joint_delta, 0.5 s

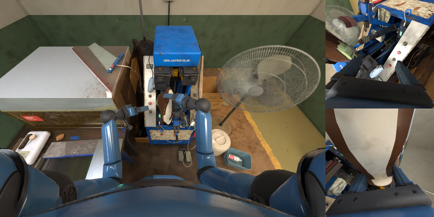R joints -5 7 123 39 -80 40, 556 -37 1107, 57 67 -48, 7 54 84, 66. L joints 10 0 119 44 -80 0, 539 140 1024, 59 -59 -55, 20 77 -61, 94. Torso joints 730. Head 0 54. Camera 104 0 1645, 58 0 -81, 0 -100 0

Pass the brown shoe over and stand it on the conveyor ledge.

R514442458683631520491 L530438566612523653500 E501500
